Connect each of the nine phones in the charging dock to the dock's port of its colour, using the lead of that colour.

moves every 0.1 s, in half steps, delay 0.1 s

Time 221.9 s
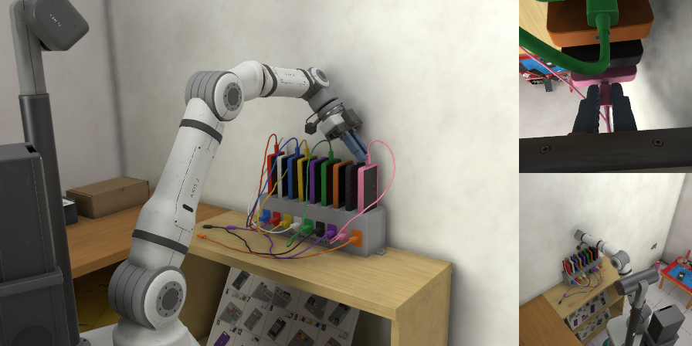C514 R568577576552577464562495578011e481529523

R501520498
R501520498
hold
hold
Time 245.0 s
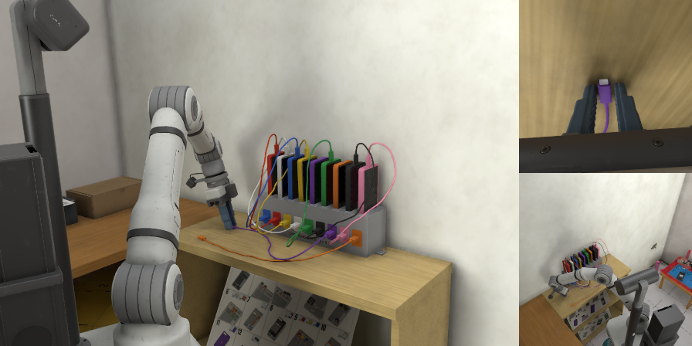C514 R480634622524597492533500594019e456537545

hold
hold
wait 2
R497498501500504500500
R491496500500510500500
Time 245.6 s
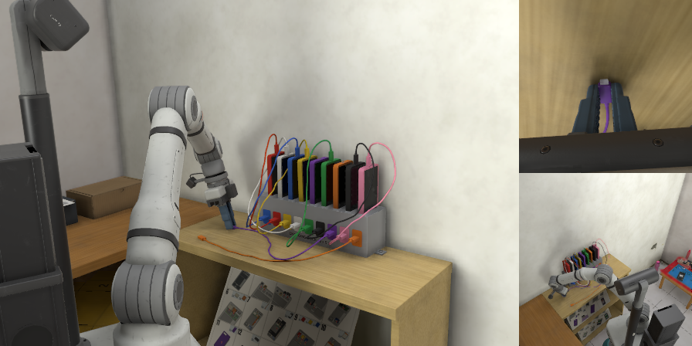C514 R480634622524597492533500594011e456537545

R471494495500520500500
R449496488500528500500
R433498486500534500500
R425500483500536500500
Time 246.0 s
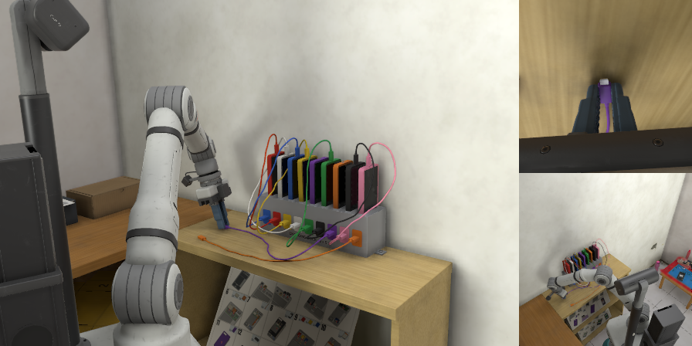C514 R473633621523597488547500588011e454537545

R422500484499538502500
R423498482499538502500
R426500484499536502500
R433500486500532500500
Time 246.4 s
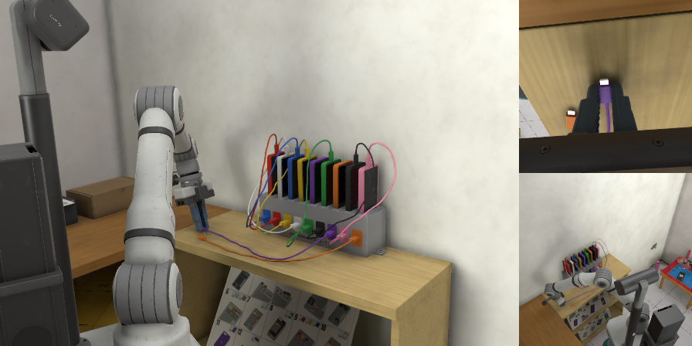C514 R458633618519597482568500573011e449537545

R453504490500524500500
R478506495500516500510
R494506499499508502503
R498502499503504504500
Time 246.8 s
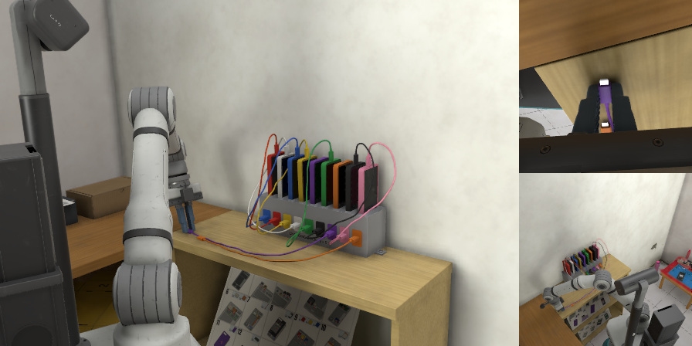C514 R450634616516597480579500562011e445537545

R501502498513500509500
R504502497524500518500
R504502497530500524500
R503502499531500526500
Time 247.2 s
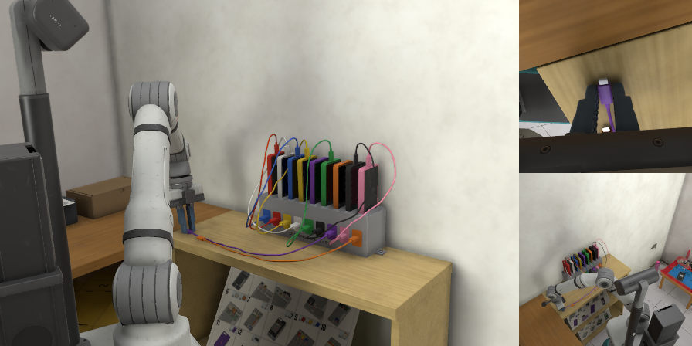C514 R450635616506600493579500561014e448532539

R502498501532498525500
R502496501532498525500
R500496500534498526500
R498496499533500527500
